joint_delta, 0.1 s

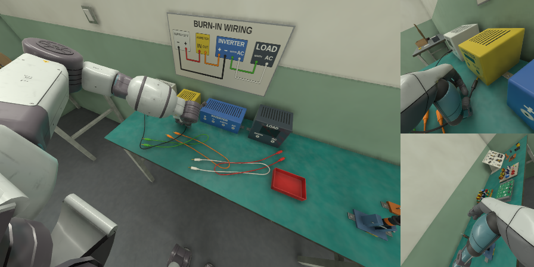R joints -7 9 70 144 71 -58 70, 361 -540 302, 87 45 -19, 43 -89 -13, 119, tips 21 -14 152, 30 130 154, 6 130 155. L joints 112 55 -121 111 -135 85 -29, 667 372 3, 18 -4 -98, -22 -98 0, 0, tips 24 -45 133, 27 -72 135, 8 -54 93. Torso joints 469. Base. Head 26 51. Camera 191 33 624, 57 28 -77, 44 -90 0

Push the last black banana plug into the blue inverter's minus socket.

Rt500500500 L502501501501501502499500i500500500m501500500 B500500500
